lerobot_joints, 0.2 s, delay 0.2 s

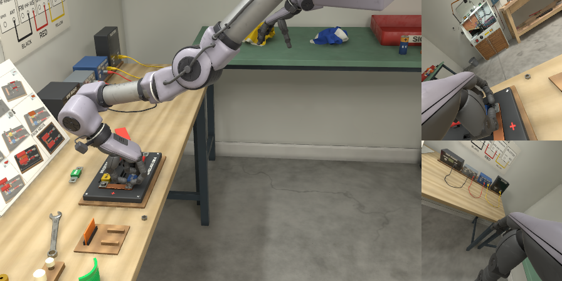R joints -26 60 114 34 -44 31, 408 -474 183, 0 0 -100, 100 0 0, 96, tips 15 -12 123, 26 105 124, 5 106 125, -16 106 122, -40 102 103. L joints 35 14 40 28 -109 -153, 431 378 35, 0 0 -100, 79 61 0, 1, tips 15 -35 108, 22 -57 110, 5 -45 64, -12 -43 56, -28 -40 51. Torso joints 638. Base. Camera -303 1189 704, 46 -76 -46, -86 -50 -3
{"right_j1.pos": -26.2, "right_j2.pos": 60.3, "right_j3.pos": 114.3, "right_j4.pos": 34.5, "right_j5.pos": -43.8, "right_j6.pos": 31.1, "right_grip.pos": 100, "right_thumb_x.pos": 15.0, "right_thumb_y.pos": -12.1, "right_thumb_z.pos": 123.1, "right_index_x.pos": 25.9, "right_index_y.pos": 105.4, "right_index_z.pos": 124.4, "right_middle_x.pos": 5.0, "right_middle_y.pos": 106.3, "right_middle_z.pos": 125.3, "right_ring_x.pos": -16.1, "right_ring_y.pos": 106.2, "right_ring_z.pos": 121.7, "right_little_x.pos": -39.7, "right_little_y.pos": 102.0, "right_little_z.pos": 103.2, "left_j1.pos": 34.6, "left_j2.pos": 14.2, "left_j3.pos": 39.7, "left_j4.pos": 28.1, "left_j5.pos": -108.7, "left_j6.pos": -153.2, "left_grip.pos": 1, "left_thumb_x.pos": 14.7, "left_thumb_y.pos": -34.7, "left_thumb_z.pos": 108.2, "left_index_x.pos": 21.7, "left_index_y.pos": -56.6, "left_index_z.pos": 109.7, "left_middle_x.pos": 5.0, "left_middle_y.pos": -45.1, "left_middle_z.pos": 63.9, "left_ring_x.pos": -11.7, "left_ring_y.pos": -42.6, "left_ring_z.pos": 56.3, "left_little_x.pos": -27.7, "left_little_y.pos": -40.1, "left_little_z.pos": 50.9, "t1.pos": 638.3, "forward.pos": 0.0, "left.pos": 0.0, "turn_left.pos": 0.0}

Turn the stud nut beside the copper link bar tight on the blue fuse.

{"right_j1.pos": -26.2, "right_j2.pos": 60.3, "right_j3.pos": 114.3, "right_j4.pos": 34.5, "right_j5.pos": -43.8, "right_j6.pos": 31.0, "right_grip.pos": 100, "right_thumb_x.pos": 15.0, "right_thumb_y.pos": -12.0, "right_thumb_z.pos": 123.1, "right_index_x.pos": 25.9, "right_index_y.pos": 105.4, "right_index_z.pos": 124.4, "right_middle_x.pos": 5.0, "right_middle_y.pos": 106.3, "right_middle_z.pos": 125.3, "right_ring_x.pos": -16.1, "right_ring_y.pos": 106.2, "right_ring_z.pos": 121.8, "right_little_x.pos": -39.7, "right_little_y.pos": 102.0, "right_little_z.pos": 103.2, "left_j1.pos": 34.1, "left_j2.pos": 14.4, "left_j3.pos": 41.1, "left_j4.pos": 28.9, "left_j5.pos": -109.3, "left_j6.pos": -151.8, "left_grip.pos": 3, "left_thumb_x.pos": 14.8, "left_thumb_y.pos": -33.6, "left_thumb_z.pos": 108.2, "left_index_x.pos": 21.7, "left_index_y.pos": -57.5, "left_index_z.pos": 109.7, "left_middle_x.pos": 5.0, "left_middle_y.pos": -45.1, "left_middle_z.pos": 64.7, "left_ring_x.pos": -11.6, "left_ring_y.pos": -42.6, "left_ring_z.pos": 56.2, "left_little_x.pos": -27.5, "left_little_y.pos": -40.2, "left_little_z.pos": 50.8, "t1.pos": 638.4, "forward.pos": -0.1, "left.pos": -0.1, "turn_left.pos": 0.0}
